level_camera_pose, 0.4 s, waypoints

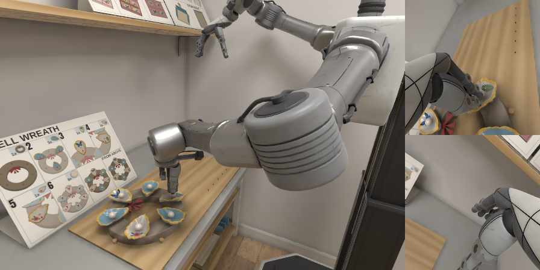R 37 24 1002, 0 100 0, -87 0 49, 104, tips 9 -10 133, 25 112 135, 7 113 135, -11 113 131. L -83 422 637, 0 100 -1, 14 -1 -99, 0, tips 18 -45 134, 26 -54 136, 7 -53 135, -11 -44 68. Base. Camera 1336, 1 35 94, 100 -3 0
R509506500500600500413500549104t500500500i500500500m500500500r500500500 L479605409500600499514499401000t500500500i500500500m500500500r500500500 B500500500

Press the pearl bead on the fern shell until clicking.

L479612416500600499514500401000t500496499i498502499m500501500r500500497
